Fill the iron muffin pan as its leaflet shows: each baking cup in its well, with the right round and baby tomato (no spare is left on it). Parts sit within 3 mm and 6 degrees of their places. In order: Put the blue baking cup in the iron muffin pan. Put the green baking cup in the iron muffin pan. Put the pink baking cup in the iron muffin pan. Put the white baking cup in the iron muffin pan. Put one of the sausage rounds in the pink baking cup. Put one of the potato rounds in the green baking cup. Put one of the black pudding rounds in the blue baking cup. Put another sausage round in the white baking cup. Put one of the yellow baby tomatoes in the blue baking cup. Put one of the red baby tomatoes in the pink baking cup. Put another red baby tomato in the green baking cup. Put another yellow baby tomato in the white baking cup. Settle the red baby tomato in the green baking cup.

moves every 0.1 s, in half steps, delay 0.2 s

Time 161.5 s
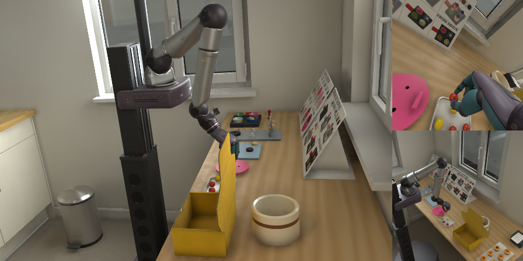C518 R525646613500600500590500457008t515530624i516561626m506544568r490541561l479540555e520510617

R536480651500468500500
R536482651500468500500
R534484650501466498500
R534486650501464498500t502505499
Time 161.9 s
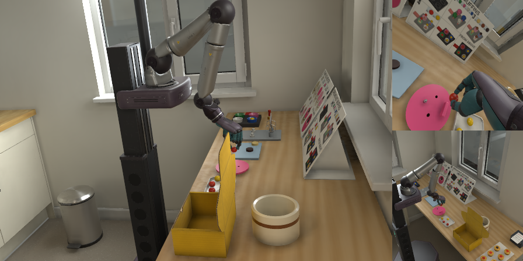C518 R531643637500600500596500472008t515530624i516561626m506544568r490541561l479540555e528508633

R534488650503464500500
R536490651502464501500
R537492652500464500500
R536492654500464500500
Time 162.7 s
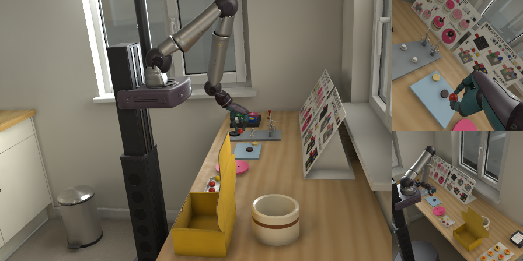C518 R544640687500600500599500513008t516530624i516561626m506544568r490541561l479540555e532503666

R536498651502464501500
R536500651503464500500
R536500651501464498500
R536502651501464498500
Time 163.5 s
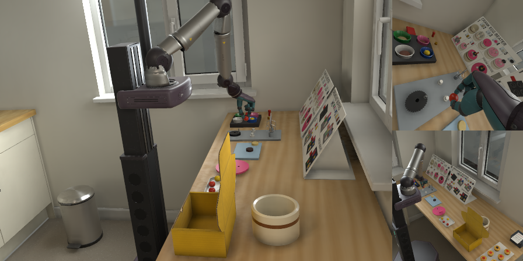C518 R555641731500600500588500548008t515530625i516561626m506544568r490541561l479540555e527505692

R534510650501468498500
R534512650501470498500
R535514648501470498500
R535518648503472500500
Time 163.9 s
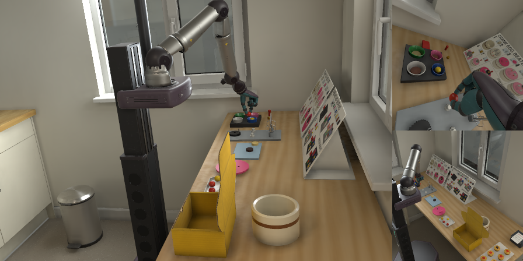C518 R561643755500600500578500563008t515530625i516561626m506544568r490541561l479540555e525511705

R535520648501472498500
R534524644500476500500
R531528635500478500500
R526530618501482498500
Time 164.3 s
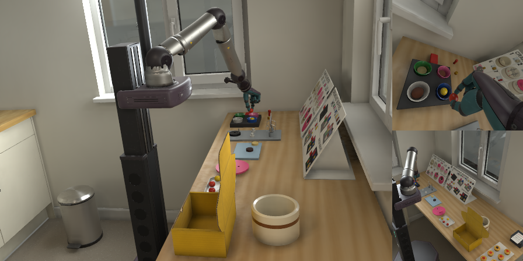C518 R568646778500600500567500574008t515530625i516561626m506544568r490541561l479540555e521522718

R519528595501486498500
R514526570501490498500
R509516543
hold
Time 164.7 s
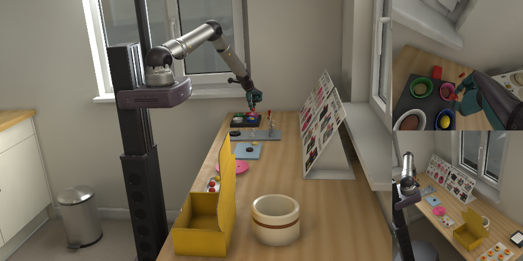C518 R572651796500600499560501580007t515530625i516561626m506544568r490541561l479540555e517536727

hold
R497500500
hold
hold
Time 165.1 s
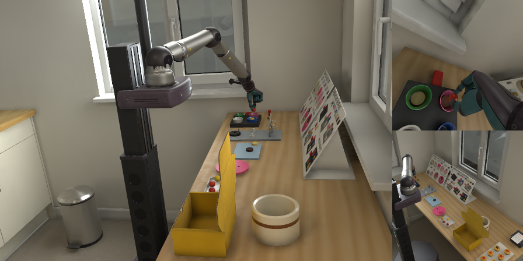C518 R573653800500600500558500581007t515530625i516561626m506544568r490541561l479540555e516540728

hold
hold
R497496495
hold
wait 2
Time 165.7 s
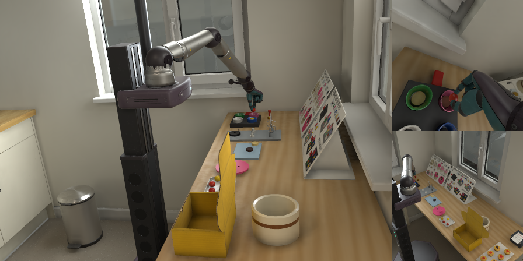C518 R573652800500600500558500581007t515530625i516561626m506544568r490541561l479540555e517539728

hold
R498518499
R500536500
R498548499
R500542500
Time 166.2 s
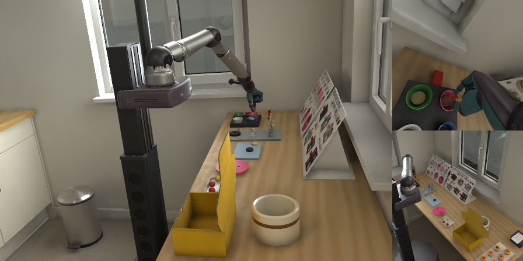C518 R573655800500600500558500581008t515530625i516561626m506544568r490541561l479540555e517541728

R498530499
hold
hold
hold
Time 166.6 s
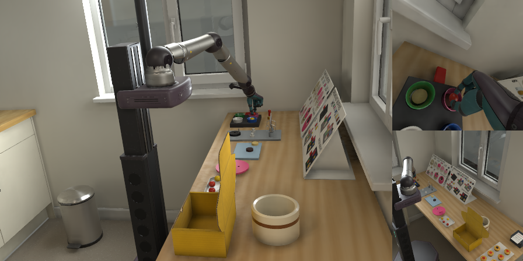C518 R573660800500600500558500581007t515530625i516561626m506544568r490541561l479540555e517547728

hold
hold
Rt501503499i500497499
Rt500499500i500499500
Rt500498500i500502500
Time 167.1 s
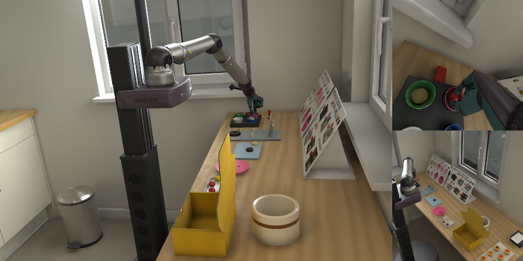C518 R573661800500600500558500581008t515530625i516561626m506544568r490541561l479540555e517547728

Rt500497500i500504500
hold
Rt500499500
R495486496
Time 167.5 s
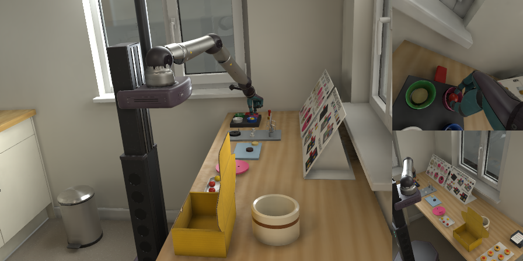C518 R573661800500600500558500581010t515528625i516562626m506544568r490541561l479540555e517547728

R495466493t500498500i499503500
R493444477
R489426450t500501500i499502500m500500502r500500502l500500501
R483420418t500503500i500500499l500500502
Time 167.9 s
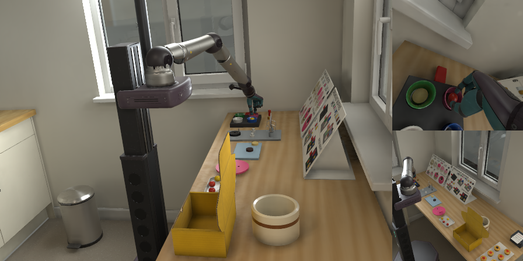C518 R573658800500600500558500581013t515527624i515565626m506544568r490541561l479540555e518543728

R482422391i500499500m500500502r500500502
R480432371m500500502r500500502l500500502
R479442363i500499500m500500502r500500502
R478450357m500500502r500500502
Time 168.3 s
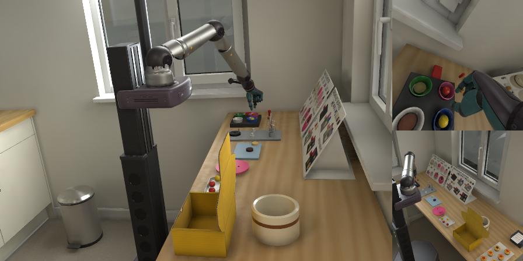C518 R571647787500600500559500581011t515529624i515565626m506544570r490541563l478540557e524525716

R478458355m500500502r500500502l500499501
R480464351m500500502
R481470350l501499501
R481474350e528468349
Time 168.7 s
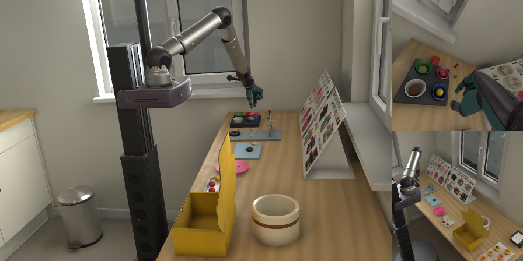C518 R569639765500600500559500581010t515529625i515564625m507544573r490541565l478540558e531513695

R479478350
R477482349
R474484349
R474486349
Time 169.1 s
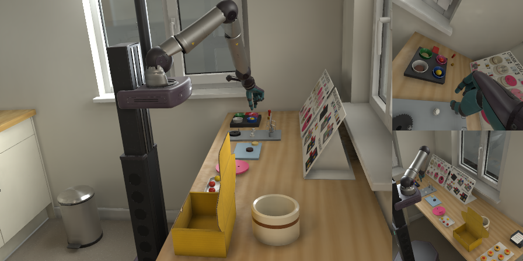C518 R566636742500600500559500581010t515529625i515564625m507544574r490541566l479539559e535509671

R471490350
R469492350500506500500
R465494352500514500500
R462496352500522500500
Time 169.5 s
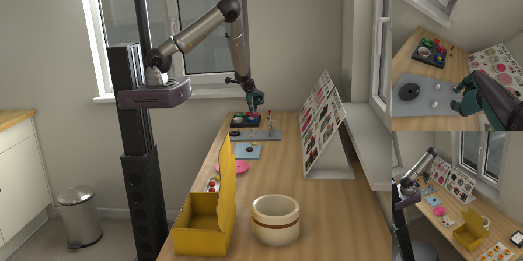C518 R562634719500600500559500581010t515529625i515564625m507544574r490541566l479539559e533507648

R458496354500528500500
R455498354502534501500
R449500355500536503500e432496387
R446504355499540502500
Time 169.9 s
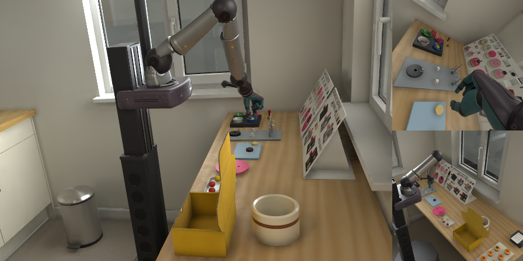C518 R557633696501600500568500574010t515529625i515564625m507544574r490541566l479539559e525506628

R444506356500542500500
R441508359500544500500
R437508361500544500500
R433510362500546500500
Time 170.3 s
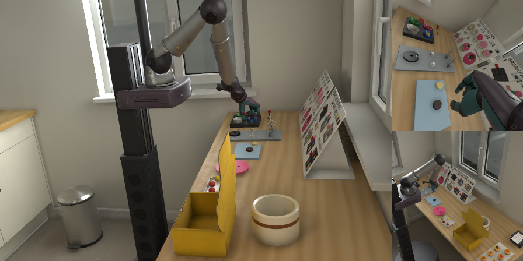C518 R549634673500600500582500558010t515529625i515564625m507544574r490541566l479539559e513506611

R431512366499546502500e392508417
R428514366499548502500e387512423
R426516368499548502500
R424518368498548499500
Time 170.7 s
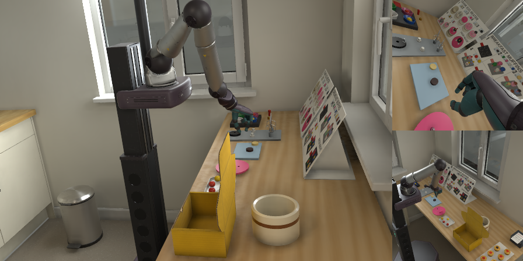C518 R539636652500600501593500536010t515529625i515564625m507544574r490541566l479539559e496507598

R424520371500548500500
R421522371500546500500
R421524371500546500500
R420528373500544500500
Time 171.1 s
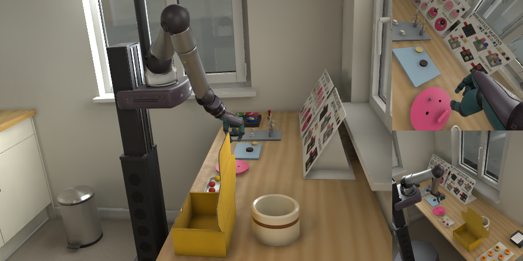C518 R528638631500600500599500511010t515529625i515564625m507544574r490541566l479539559e477510589

R421532374499542502500e374526479
R423538375499540502500e380530484
R425542376497538500500e386536489
R430546386500534500500e399540492
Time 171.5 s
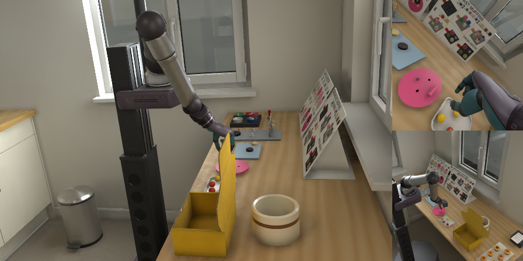C518 R516643611500600501599500487010t515529625i515564625m507544574r490541566l479539559e457513585

R438548395500528500500
R452546413500522500500
R464542433500516500500
R475532454
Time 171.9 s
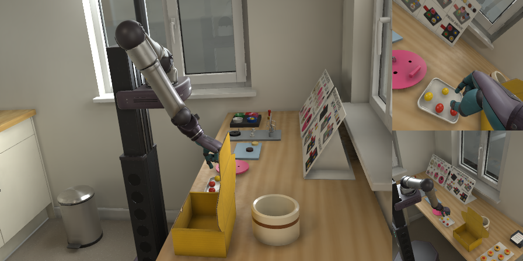C518 R505651592500600501595500469010t515529625i515564625m507544574r490541566l479539559e442520583

R486520476
R493510489497502500500
hold
R500500500
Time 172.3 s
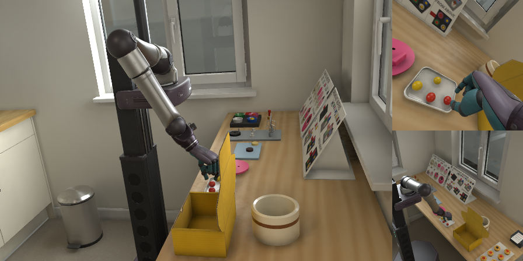C518 R502655586500600501594500465010t515529625i515564625m507544574r490541566l479539559e438524583

hold
hold
hold
hold
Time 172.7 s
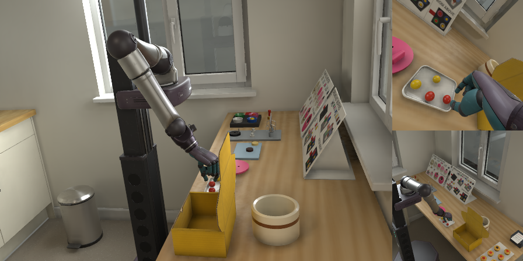C518 R502655586500600500594500465010t515529625i515564625m507544574r490541566l479539559e439524583

R502500504
R503500505
hold
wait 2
R499522502t500497500i500503500
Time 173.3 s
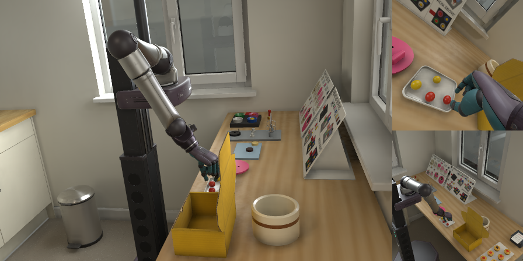C518 R502656586500600500594500465010t515529625i515564625m507544574r490541566l479539559e439524582

R499544502t500495500i500505500
R499558502t500495500i500505500
R500556503
R500538503
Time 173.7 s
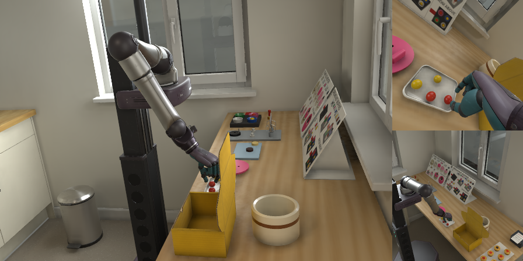C518 R502659586500600500593500465015t515526625i515568625m507544574r490541566l479539559e440529581

hold
R499508502
hold
hold
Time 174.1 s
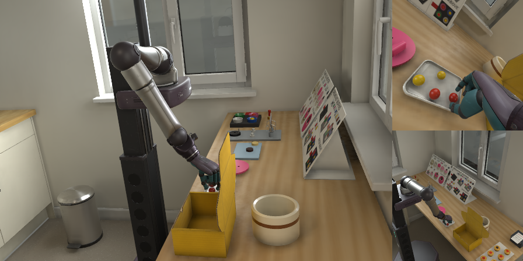C518 R502665586500600500594500465018t515524624i515570625m507544574r490541566l479539559e441534580

hold
Rt500507500i500494500
Rt500513500i500488500
Rt500509500i500490500
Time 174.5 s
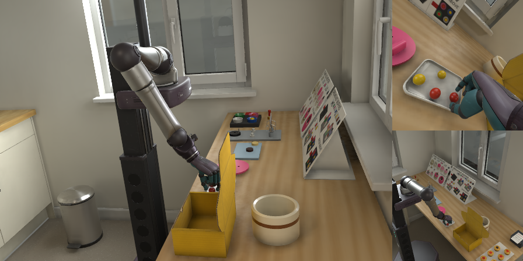C518 R502666586500600500594500465016t515525625i515569626m507544574r490541566l479539559e440534579

Rt501506498i501494498m500500499r500500499l500500499
Rt501509498i501492498m500500497r500500497l500500498
Rl500500497
Rm500500497r500500497
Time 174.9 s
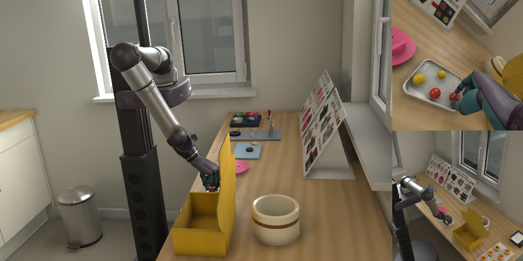C518 R502666586500600500594500465008t515531625i515563626m507544573r490541565l478539558e441534579

Rm500500497r500501497l501501498
hold
hold
Rt500506498i501494498
Rt500500499i500499499m500500502r500500502l500500502
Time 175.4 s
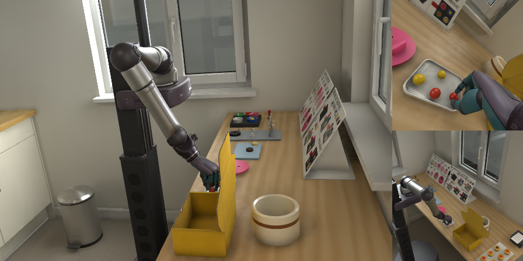C518 R502665586500600500594500465007t515532625i515563626m507544569r490541561l479540555e440534579

Rt500494499i500505499r500498503l500499504
Rt500493499i500506499m499501503r500499505
Rt500494500i500506500m499500502r500499503
Rt500497500i500503500m500500502l500500501
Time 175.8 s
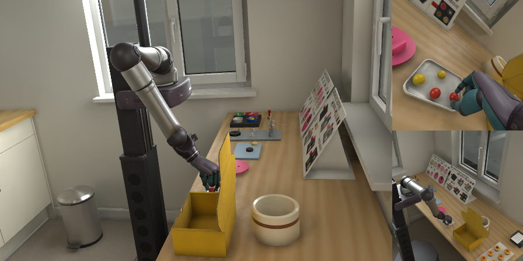C518 R502666586500600500594500465012t515528624i515566625m507544571r490540564l479540558e441534579

hold
Rm500500502
R500490503
R501476506500496500500
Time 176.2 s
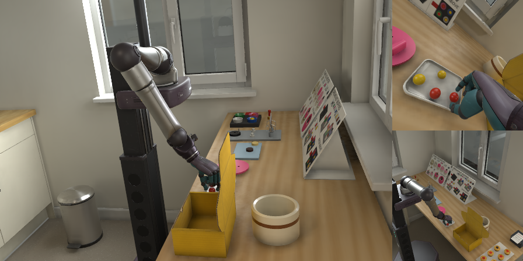C518 R502666586500600500594500465018t515524624i515570625m506544573r490540566l478539559e440534579

R502464517500490500500
R501462534500478500500
R501466550500468500500
R501474560500464500500e474486510
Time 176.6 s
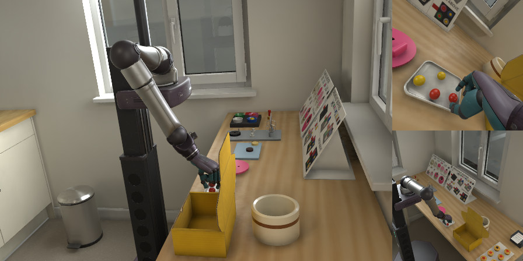C518 R502661588500600500595500469018t515524624i515570625m506544574r490540566l478539559e440530581

R502482558500466500500e482494506
R502492552500474500500
R502498542
hold
